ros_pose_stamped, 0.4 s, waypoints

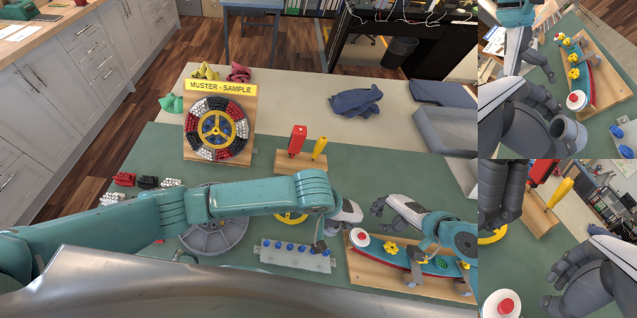R 323 -347 145, 0 0 -100, 98 17 0, 18, tips 15 30 124, 24 64 126, 6 63 125. L 284 -208 164, 1 -4 -100, -26 97 -4, 27, tips 15 -27 124, 25 -68 125, 7 -70 126. Base. Camera 97 13 681, 57 8 -82, 14 -99 0
right_pose: {position: {x: 0.3230, y: -0.3469, z: 0.1451}, orientation: {x: 0.643, y: 0.766, z: 0.000, w: 0.002}}
right_gripper: {position: 0.0181}
right_thumb: {thumb_x: 0.0154, thumb_y: 0.0304, thumb_z: 0.1243}
right_index: {index_x: 0.0238, index_y: 0.0637, index_z: 0.1258}
right_middle: {middle_x: 0.0062, middle_y: 0.0633, middle_z: 0.1254}
left_pose: {position: {x: 0.2842, y: -0.2083, z: 0.1639}, orientation: {x: -0.130, y: 0.991, z: -0.019, w: 0.001}}
left_gripper: {position: 0.0271}
left_thumb: {thumb_x: 0.0153, thumb_y: -0.0266, thumb_z: 0.1239}
left_index: {index_x: 0.0248, index_y: -0.0677, index_z: 0.1252}
left_middle: {middle_x: 0.0072, middle_y: -0.0698, middle_z: 0.1258}
base: {forward: 0.0000, left: 0.0000, turn_left: 0.000}

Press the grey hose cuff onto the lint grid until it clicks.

right_pose: {position: {x: 0.3227, y: -0.3491, z: 0.1444}, orientation: {x: 0.643, y: 0.766, z: 0.001, w: 0.001}}
right_gripper: {position: 0.0186}
right_thumb: {thumb_x: 0.0156, thumb_y: 0.0297, thumb_z: 0.1240}
right_index: {index_x: 0.0238, index_y: 0.0645, index_z: 0.1251}
right_middle: {middle_x: 0.0062, middle_y: 0.0633, middle_z: 0.1255}
left_pose: {position: {x: 0.2839, y: -0.2105, z: 0.1636}, orientation: {x: -0.130, y: 0.991, z: -0.018, w: 0.002}}
left_gripper: {position: 0.0120}
left_thumb: {thumb_x: 0.0202, thumb_y: -0.0607, thumb_z: 0.1099}
left_index: {index_x: 0.0215, index_y: -0.0494, index_z: 0.1192}
left_middle: {middle_x: 0.0058, middle_y: -0.0488, middle_z: 0.1159}
base: {forward: -0.0069, left: -0.0709, turn_left: -0.005}
